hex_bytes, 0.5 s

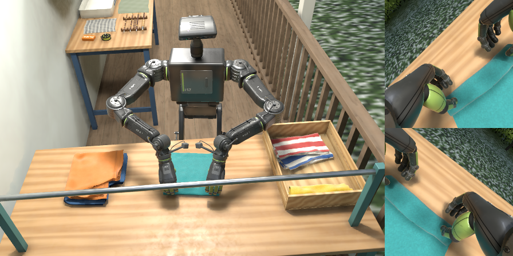R -119 1253 1020, 10 99 12, 14 11 -98, 32, tips 15 23 124, 21 70 125, 4 70 125, -12 70 121, -28 72 109. L 43 1253 1014, -9 99 14, 24 -11 96, 32, tips 15 -23 124, 21 -70 125, 4 -70 126, -13 -70 122, -28 -72 109. Base. Camera 2119, -2 66 75, 100 3 0

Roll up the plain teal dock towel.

7FE82588481E80D803AB08008008008008008008008008008008008008008008007F37DA87B7E07FD7FCAAD800800800800800800800800800800800800800800800800800800
